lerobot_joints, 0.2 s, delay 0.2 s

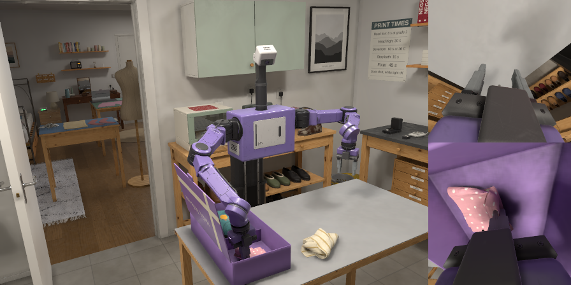R joints 82 52 74 59 -52 -80 29, 582 -423 28, 0 13 -99, -4 -99 -13, 3. L joints 90 80 87 131 -58 -106 24, 384 287 162, 0 0 -100, -87 -50 0, 60. Torso joints 812. Base. Camera 1524 -966 786, -87 40 -27, 43 90 -5
{"right_j1.pos": 82.2, "right_j2.pos": 52.1, "right_j3.pos": 74.2, "right_j4.pos": 59.3, "right_j5.pos": -51.6, "right_j6.pos": -80.4, "right_j7.pos": 28.5, "right_grip.pos": 3, "left_j1.pos": 89.8, "left_j2.pos": 80.2, "left_j3.pos": 87.1, "left_j4.pos": 130.6, "left_j5.pos": -58.3, "left_j6.pos": -106.2, "left_j7.pos": 23.9, "left_grip.pos": 64, "t1.pos": 811.9, "forward.pos": 0.0, "left.pos": 0.0, "turn_left.pos": 0.0}

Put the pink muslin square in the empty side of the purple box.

{"right_j1.pos": 84.0, "right_j2.pos": 52.1, "right_j3.pos": 71.8, "right_j4.pos": 60.7, "right_j5.pos": -56.0, "right_j6.pos": -79.9, "right_j7.pos": 31.3, "right_grip.pos": 19, "left_j1.pos": 89.8, "left_j2.pos": 80.2, "left_j3.pos": 87.1, "left_j4.pos": 130.6, "left_j5.pos": -58.3, "left_j6.pos": -106.2, "left_j7.pos": 23.9, "left_grip.pos": 64, "t1.pos": 811.9, "forward.pos": 0.0, "left.pos": 0.0, "turn_left.pos": 0.0}
